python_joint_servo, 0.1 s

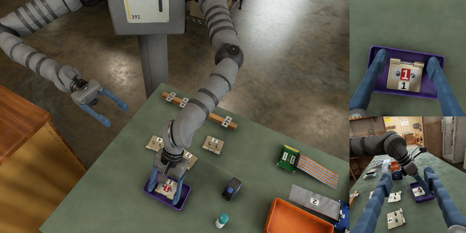R joints 64 63 -85 122 -56 -16 -46, 566 -95 218, 65 76 0, 76 -65 1, 63. L joints 78 13 -84 52 -127 71 -8, 767 56 33, 38 -20 -90, -49 -87 -2, 79. Camera 1015 89 826, -58 1 -81, 3 100 0
right.servo_j([1.117, 1.097, -1.488, 2.129, -0.976, -0.286, -0.794])
right.gripper.move(0.063)
left.servo_j([1.358, 0.221, -1.469, 0.912, -2.217, 1.240, -0.132])
left.gripper.move(0.079)

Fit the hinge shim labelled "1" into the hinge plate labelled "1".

left.servo_j([1.387, 0.248, -1.459, 0.971, -2.231, 1.290, -0.123])
